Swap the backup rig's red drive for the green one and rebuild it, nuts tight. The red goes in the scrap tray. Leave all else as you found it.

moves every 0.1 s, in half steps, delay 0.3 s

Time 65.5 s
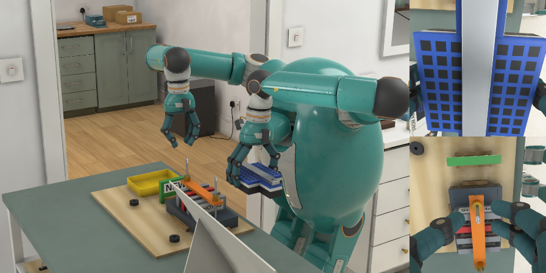C520 R482650665504600503586495551026t500478645i512521647m488521647e463605734 L528653605494600497587507549095t500558646i512446647m488446647e600594574

R503502495
R501500498
hold
hold
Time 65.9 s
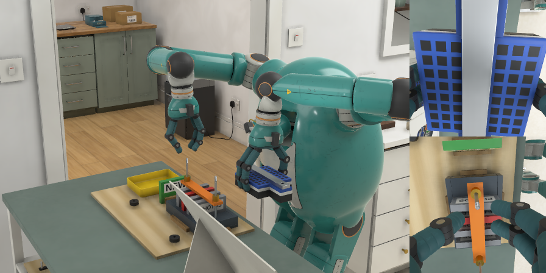C520 R484652661504600502586495551026t500478645i512521647m488521647e464605730 L533653600494600497587507549095t500558646i512446647m488446647e606595574

R499510502
R499524502
R499546502 L500498500
R498564499
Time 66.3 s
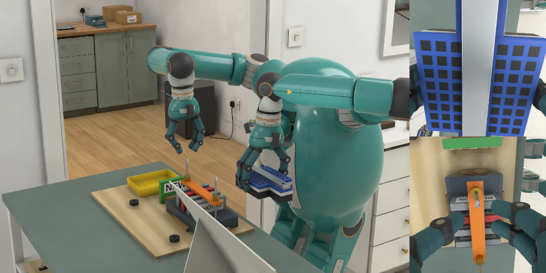C520 R484652660504600502586495551026t500478645i512521647m488521647e464605730 L533653600494600497587507549095t500558646i512446647m488446647e606595574

R498574499
R500570500t500504500i500496500m500496500
R499554502t500505500i500495500m500495500 L500498500502502501500
R499532502i500495500m500495500e499510502
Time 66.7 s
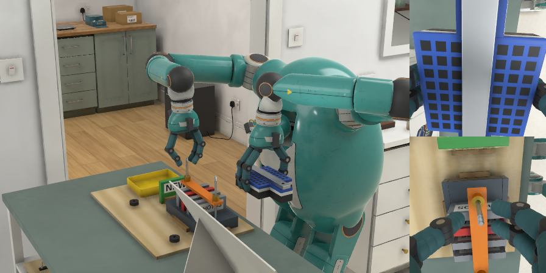C520 R484664660505600502586495551026t500478645i512521647m488521647e463611730 L533653600494600497587507549095t500558646i512446647m488446647e606595574

R500514500t500505500i500495500m500495500 L502498501500500500500
Rt500505500i500495500m500495500
Rt500505500i500495500m500495500 L500498500
Rt500502500i500495500m500494500
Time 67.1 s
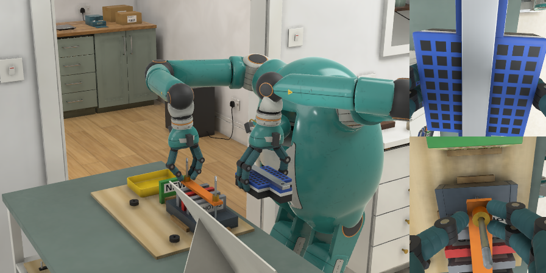C520 R484673660505600502586495551018t500482645i512517647m488517647e462617730 L533653600493600498587507549095t500558646i512446647m488446647e607595574

Rt500503499i500497499m500497499
Rt500508496i500494497m500494497
Rt500513494i500491495m500491495
hold
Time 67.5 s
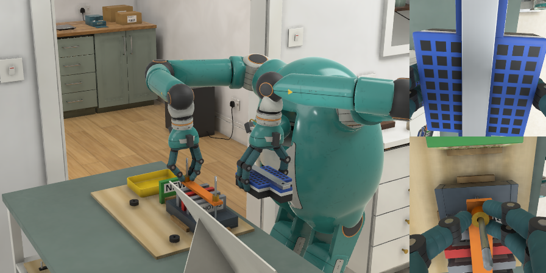C520 R484674660505600502586495551010t500486646i512513647m488513648e462617730 L533653600494600497587507549095t500558646i512446647m488446647e607595574

R500498500t500512495i500492497m500490496
R500486500
R500470500
R499448502i500491497
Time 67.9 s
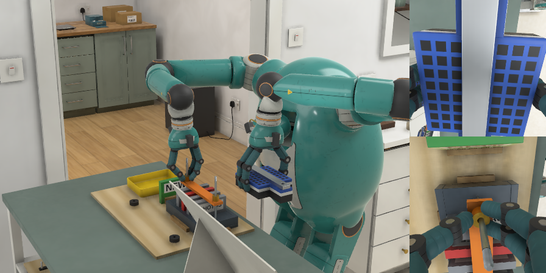C520 R484674660505600502586495551007t500488645i512511646m488512646e462617730 L533653600494600497587507549095t500558646i512446647m488446647e607595574

R500428503t500507497i500494498m500493498
R500418500
R496422499
R478440489501500498500
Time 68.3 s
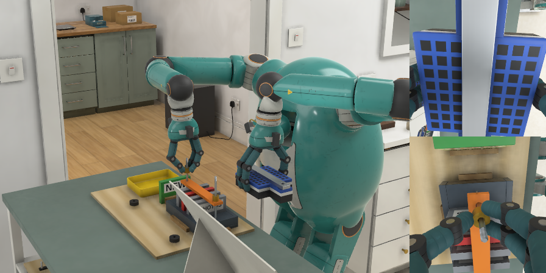C520 R484665660504600502586495551007t500488645i512512646m488512646e462613730 L533653600494600497587507549095t500558646i512446647m488446647e607595574

R459460475
R436482462e511488471
R422498454e512496462
R420518453t500508497m500492497e514508456
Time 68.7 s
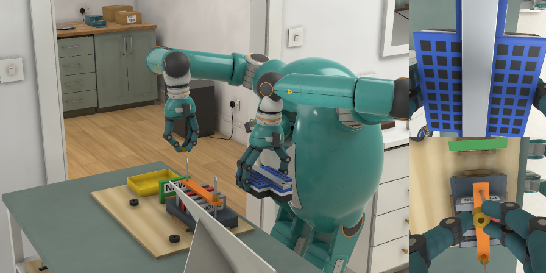C520 R480650659505600502586494551007t500488645i512512646m488512647e464606729 L533653600494600497587507549095t500558646i512446647m488446647e607595574

R425538457t500510496i500493497m500491496
R444564468t500511496i500492497m500490496
R467588481t500512495
R484598491
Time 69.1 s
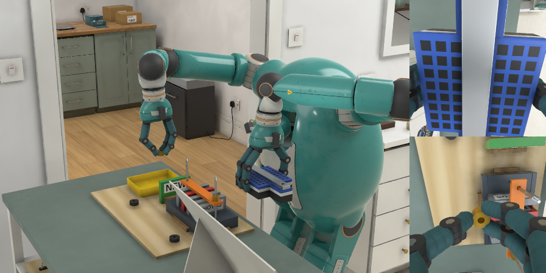C520 R464651649505600503586494551007t500488645i512512646m488512647e467605721 L533653600494600497587507549095t500558646i512446647m488446647e607595574

R497600498t500509496i500493498m500492497
R503600500t500507497i500495498m500493497e498548503
R503598500i500494498e500544500
R501588498t500508497
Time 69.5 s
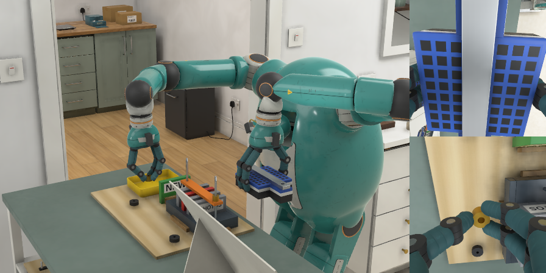C520 R457670645505600503586494551007t500488645i512512646m488512646e468614716 L533653600494600497587507549095t500558646i512446647m488446647e607595574

R500578500
R500554500
R502532501t500506497i500496498m500495498
R500514500t500502499i500499499m500498499
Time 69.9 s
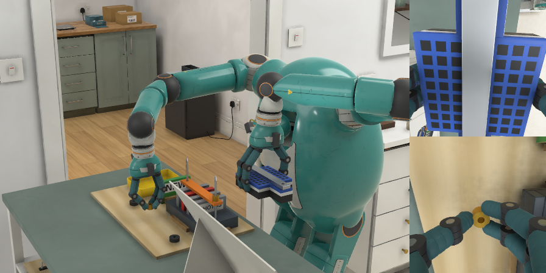C520 R457690645505600503586495551007t500488645i512512646m488512646e468625716 L533653600494600497587507549095t500558646i512446647m488446647e607595574

R500508500t500499500i500501500m500501500
Rt500497500i500502500m500502500
Rt500496501i500503500m500503500
Rt500494501i500504500m500503500
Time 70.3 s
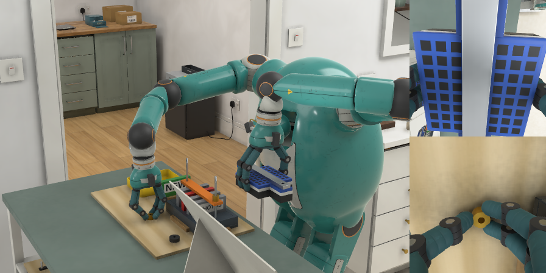C520 R457696645504600502586495551008t500488645i512513646m488513646e468630716 L533653600493600497587507549095t500558646i512446647m488446647e607595574

Rt500490502i500508500m500507500
Rt500488502
Rt500486502i500504500
R497502500t500486503m500501500
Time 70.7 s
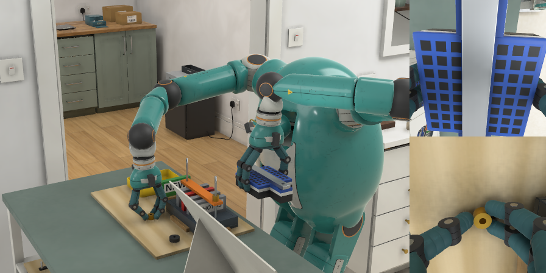C520 R457697645504600502586495551012t500487644i512516646m488517647e468630716 L533653600494600497587507549095t500558646i512446647m488446647e607595574

R497492500t500486503
R497476500t500488503
R497446500t500495502
R500420500t500505500
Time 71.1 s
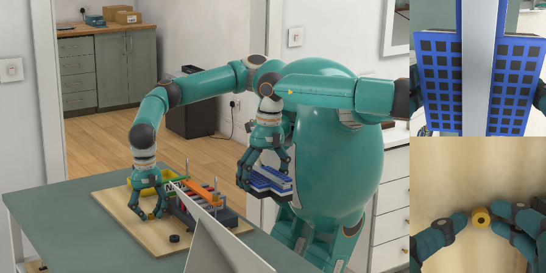C520 R458697645504600502586495552023t500481643i512521646m488522647e468630716 L533653600494600497587507549095t500558646i512446647m488446647e607595574

R502406501t500507499e497446500
R499400502t500506499e500442500
R500396500e502442497
R506398499
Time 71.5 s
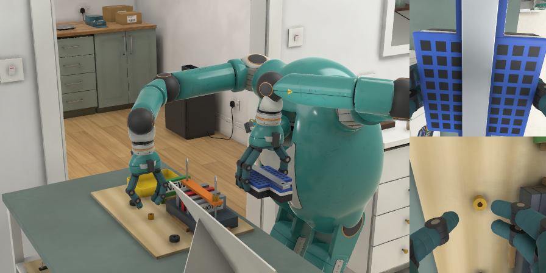C520 R457683645504600502586495551031t500473647i512521646m488521647e467624717 L533653600493600497587507549095t500558646i512446647m488446647e607595574

R519402494
R538410485
R566438473
R585466467
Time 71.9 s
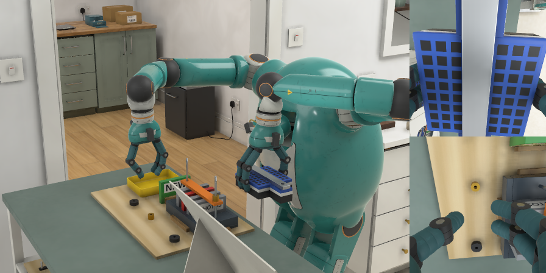C520 R458661645504600502586495551027t500477646i512521646m488521647e468612716 L533653600494600497587507549095t500558646i512446647m488446647e607595574

R596486463e526484464
R596494463e528486461
R596498463
R596504463
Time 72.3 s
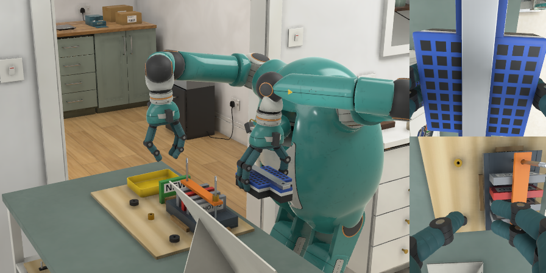C520 R473649639504600502586495551027t500477646i512521646m488521647e472605711 L533653600494600497587507549095t500558646i512446647m488446647e607595574

R590502463
R578504470
R550512482
R522520493
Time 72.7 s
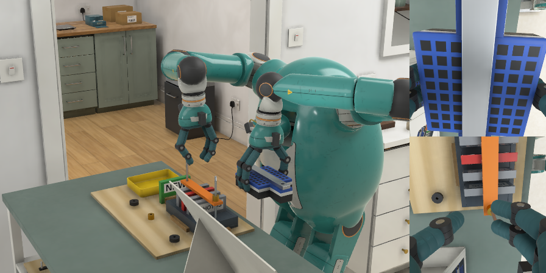C520 R494649630504600502586495551027t500477646i512521646m488521647e478603702 L533653600494600497587507549095t500558646i512446647m488446647e607595574

R504516498
hold
R500500500
hold
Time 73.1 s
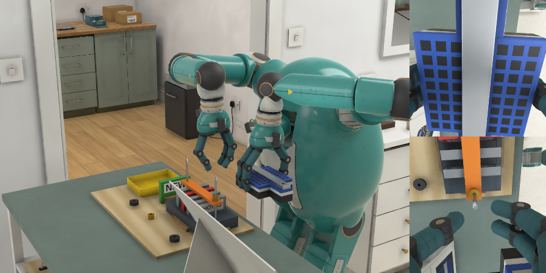C520 R504651627504600502586495551027t500477646i512521646m488521647e483604697 L533653600494600497587507549095t500558646i512446647m488446647e607595574

R500502500
R499510502
R500524500 Lt500487501i500509500m500510500
R498546499e496518499
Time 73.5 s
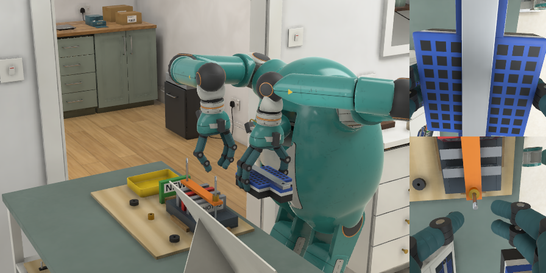C520 R504652627505600502586495551027t500477646i512521646m488521647e483605696 L533653600494600497587507549095t500558646i512446647m488446647e607595574

R500564497
R497572498
R497572498t500505500i500496500m500496500
R498552499t500506500m500495500
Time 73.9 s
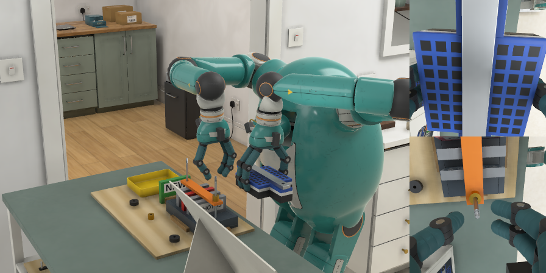C520 R503659627505600502586495551027t500477646i512521646m488521647e482607697 L533653600494600497587507549095t500558646i512446647m488446647e607595574

R500532500t500506500i500496500m500495500
R500514500t500506500i500496500m500495500
R500504500t500506500i500496500m500495500
R500500500t500506500i500496500m500495500
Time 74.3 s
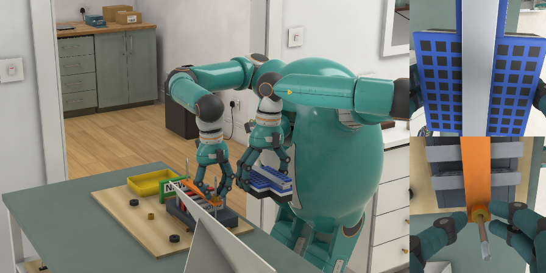C520 R503672626505600502586495551021t500481646i512519646m488519647e481615696 L533653600494600497587507549095t500558646i512446647m488446647e607595574

Rt500501500i500495500m500498500
Rt500504498i500498499m500497499
Rt500509496i500495498m500494497
Rt500513494i500493497m500491496
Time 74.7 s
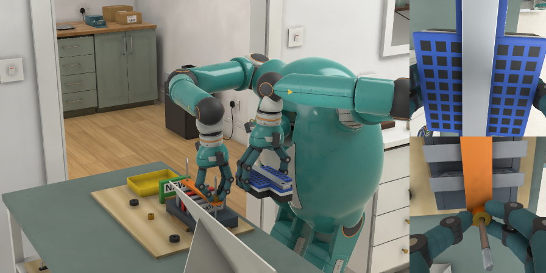C520 R503674626505600502586495551010t500487646i512515647m488514647e481616696 L533653600494600497587507549095t500558646i512446647m488446647e607595574

Rt500510496i500494498m500493498
R502498501i500493497m500494498
R502486501
R502470501
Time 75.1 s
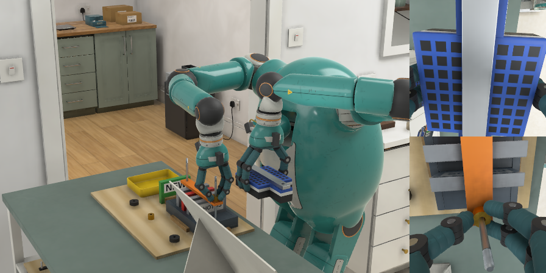C520 R503674626505600502586495551007t500489645i512514646m488512646e481617696 L533653600494600497587507549095t500558646i512446647m488446647e607595574

R499446502i500494498
R499426502e506454499
R500418500e508448499
R496422502
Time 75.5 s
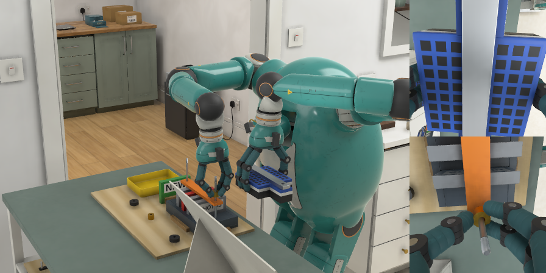C520 R503670626505600502586495551007t500488645i512514646m488512646e481615696 L533653600494600497587507549095t500558646i512446647m488446647e607595574

R471440506
R444460509
R417482512
R399494514
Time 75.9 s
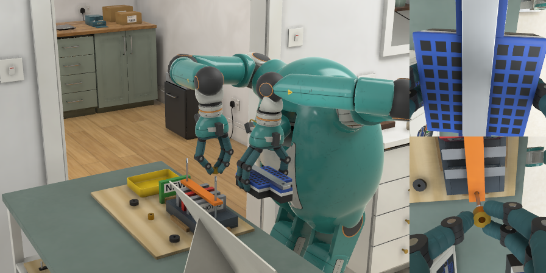C520 R502652626505600502586495551007t500488645i512514646m488512646e483605696 L533653600494600497587507549095t500558646i512446647m488446647e607595574

R394506515
R398516516
R412542513
R430568512500500500500e490530507
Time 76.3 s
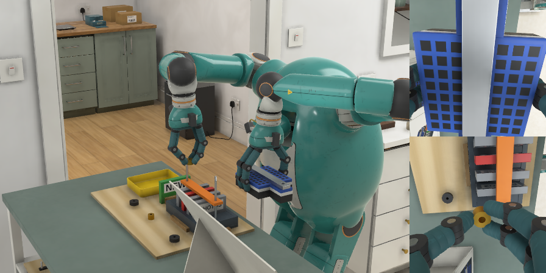C520 R486649629505600502586495551007t500488645i512514646m488512646e480604700 L533653600494600497587507549095t500558646i512446647m488446647e607595574

R458592507e489542505
R483600500i500493497e489552505
R498610499m500495498e492560501
R500604500e496556502
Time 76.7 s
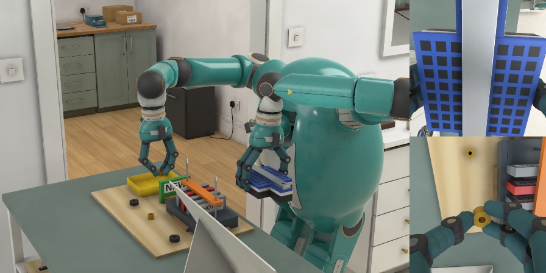C520 R465660632505600502586494551007t500488645i512514646m488512646e477609703 L533653600493600497587507549095t500558646i512446647m488446647e607595574

R503598500i500493498e503552500
R503592500e505550496
R500566500e505536496
R500542500t500506497i500495498m500496498e504522498
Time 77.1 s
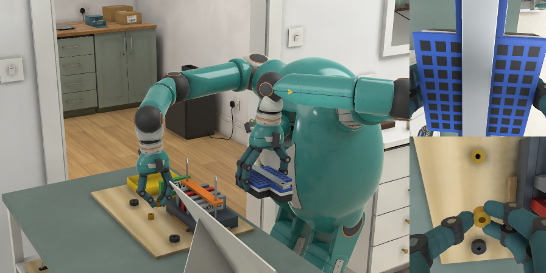C520 R464683632505600503586495551007t500488645i512514646m488512646e475621703 L533653600493600497587507549095t500558646i512446647m488446647e607595574

R500520500t500502499i500498499m500499499
R502510501t500499500i500501500m500501500
Rt500497500i500502500m500502500
Rt500496500i500503500m500503500
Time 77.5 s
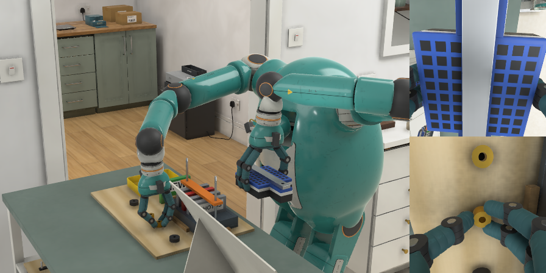C520 R464696632505600502586495552008t500489645i512514646m488512646e477629703 L533653600493600497587507549095t500558646i512446647m488446647e607595574

Rt500495501i500504500m500504500
Rt500489501i500507500m500507500
Rt500487502i500505500m500505500
Rt500485502i500501500
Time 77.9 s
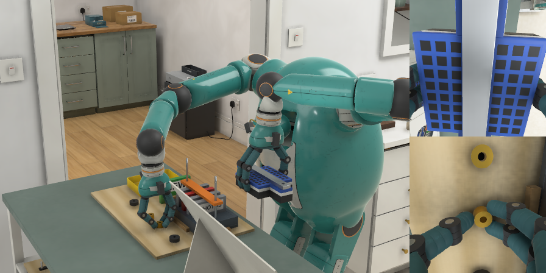C520 R464696632504600502586495551011t500488644i512517647m488515646e477629703 L533653600494600497587507549095t500558646i512446647m488446647e607595574

Rt500486503
R496494499t500487503
R496484499t500488503
R497462500
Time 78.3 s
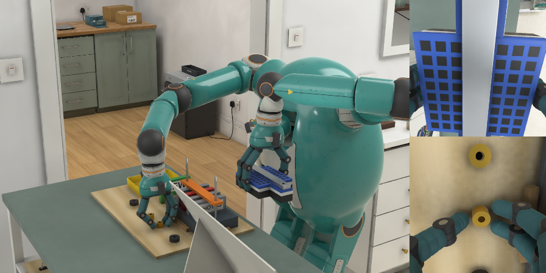C520 R465696632505600502586495552022t500482644i512523647m488521646e477629703 L533653600494600497587507549095t500558646i512446647m488446647e607595574

R499440502501500498500t500504500
R500424500t500507499
R500420500t500507499
R499424502501500498500
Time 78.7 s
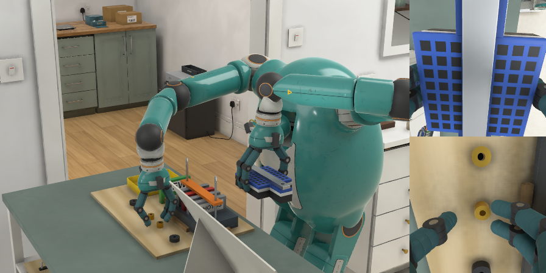C520 R464693632505600502586495551034t500470646i512521647m488521646e476627703 L533653600494600497587507549095t500558646i512446647m488446647e607595574

R499436502t500502500
R502456501
R502472501
R500488500
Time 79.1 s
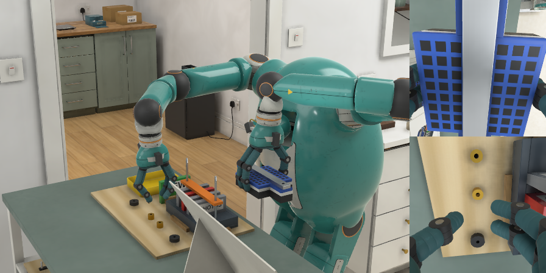C520 R464674632506600503586493551027t500477646i512521647m488521646e476619703 L533653600494600497587507549095t500558646i512446647m488446647e607595574

hold
hold
hold
Rt500493502i500507502m500508502
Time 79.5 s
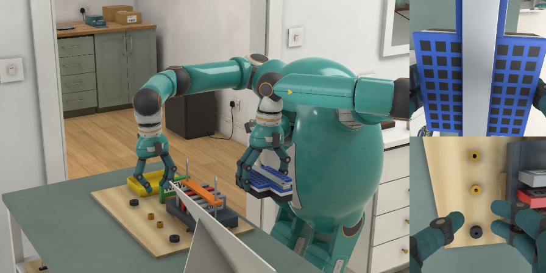C520 R464669632506600503586493551026t500478646i512521647m488521646e476616703 L533653600494600497587507549095t500558646i512446647m488446647e607595574

Rt500476505i500524505m500525505
Rt500460503i500537503m500542503
Rt500457497i500544497m500542498
Rt500470495m500530495
Rt500483496
Rt500493498
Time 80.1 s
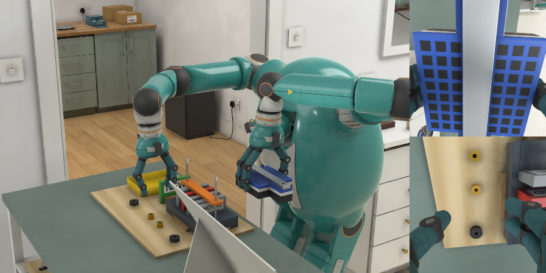C520 R464669632506600503586493551071t500455651i512543651m488544652e476616703 L533653600494600497587507549095t500558646i512446647m488446647e607595574

Rt500498499
Rt500505500i500496500m500497500
R500496500t500513500i500488500m500488500
R500490500i500488500e501488498
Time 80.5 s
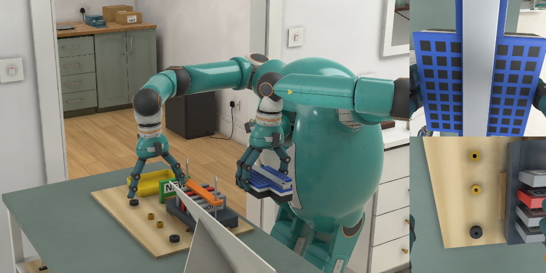C520 R464669632506600503586493551126t500424646i512573647m488573647e476616703 L533653600494600497587507549095t500558646i512446647m488446647e607595574

R503484502t500510499i500489499m500490499e501484498
R508480503t500507499i500489499m500490499e499486502
R519480508t500506500i500488500m500489500e491488509
R531484512t500506500i500487500m500488500
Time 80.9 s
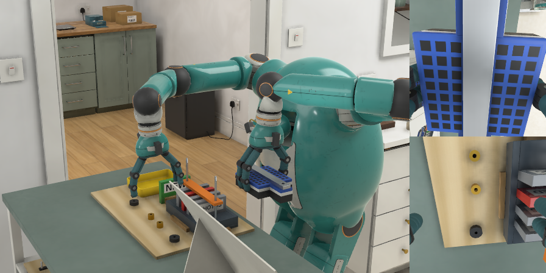C520 R464668632506600503586493551110t500435646i512562647m488563647e476615702 L533653600494600497587507549095t500558646i512446647m488446647e607595574

R540488516t500506500i500487495m500488498
R548494519t500508500i500488490m500488493
R554500521t500508500i500487485m500487487
R552500520t500509498i500489489m500488487
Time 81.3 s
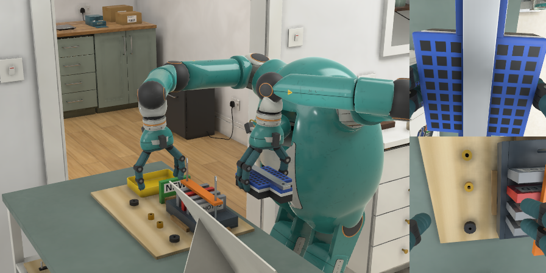C520 R467664633506600503586493551092t500443646i512551646m488553647e475612705 L533653600494600497587507549095t500558646i512446647m488446647e607595574

R552500520t500509494i500497494m500490491
R549500520t500510490i500497498m500497496
R546500518t500511487m500498499e497492508
R541498515t500511490e499490504
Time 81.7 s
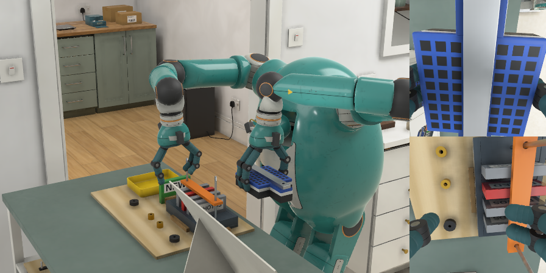C520 R479663638506600503586493551062t500453645i512531632m488533635e472612710 L533653600494600497587507549095t500558646i512446647m488446647e607595574

R533498512t500505500i500498500m500497499e498496503
R526502511t500495504i500499500m500499499
R517500507502500501500t500499499
R509498504t500502495
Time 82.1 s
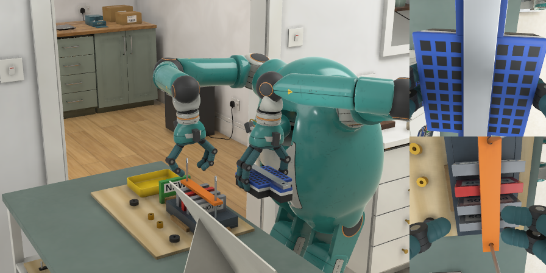C520 R490663642506600503586493551044t500467632i512529631m488529631e471611712 L533653600493600497587507549095t500558646i512446647m488446647e607594574

R506500502t500505495
Rt500500499i500499500m500499500
Rt500502499i500501500m500500501
hold
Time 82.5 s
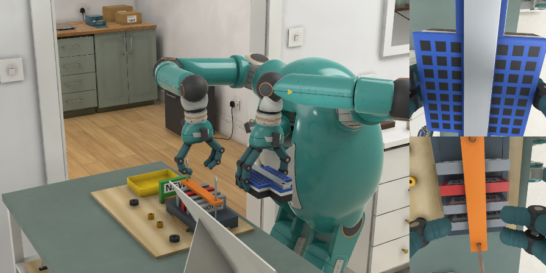C520 R494663643506600504586493551044t500467633i512528631m488528630e470611712 L533653600494600497587507549095t500558646i512446647m488446647e607595574

R500502500i500501500
R500512500
R500526500
R500546503
R500562503
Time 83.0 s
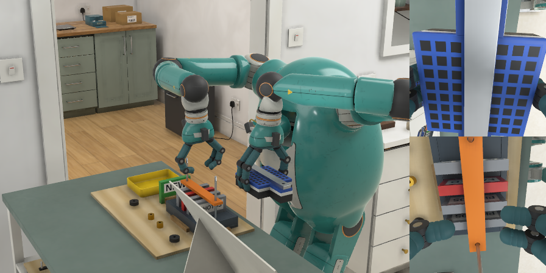C520 R494663644506600504586493551040t500470629i512528631m488528631e470611712 L533653600494600497587507549095t500558646i512446647m488446647e607595574

R502562501
R502550501t500504500i500496500m500495499
R500532500t500512500i500488500m500488499
R500516500i500488500m500488500
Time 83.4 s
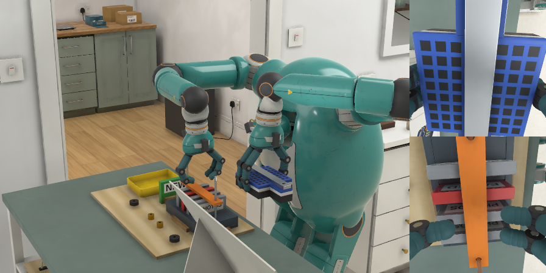C520 R494673644506600504586493551040t500471629i512528631m488528631e470617712 L533653600494600497587507549095t500558646i512446647m488446647e607595574

Rt500509500i500489500m500490500
Rt500495499i500500499m500499499
Rt500498498i500498498m500498498
Rt500502497i500497497m500497497
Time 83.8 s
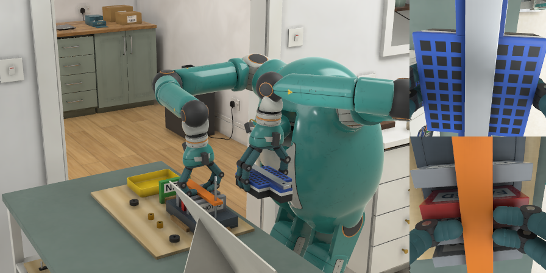C520 R494681644506600504586493551024t500479630i512520631m488520631e470621712 L533653600494600497587507549095t500558646i512446647m488446647e607595574

Rt500505497
R500500500t500506498i500495499m500495499
hold
Ri500495499m500494499
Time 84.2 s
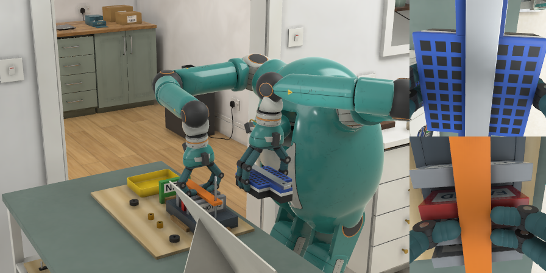C520 R494681644506600504586493551025t500477628i512519630m488519630e470621712 L533653600494600497587507549095t500558646i512446647m488446647e607595574

R500494500i500495498
R500480500t500506498
R500464500
R500450500
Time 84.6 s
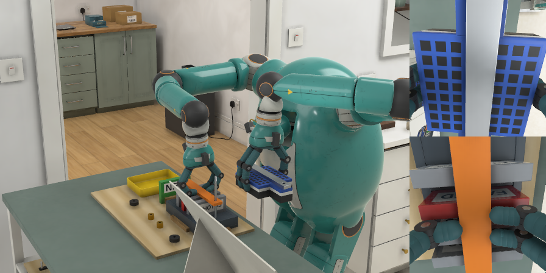C520 R494681644506600504586493551024t500478628i512518630m488518630e470621712 L533653600494600497587507549095t500558646i512446647m488446647e607595574

R499444502e502464501
R498442499e502462501
R500442500e503466500
R500442500e503470500
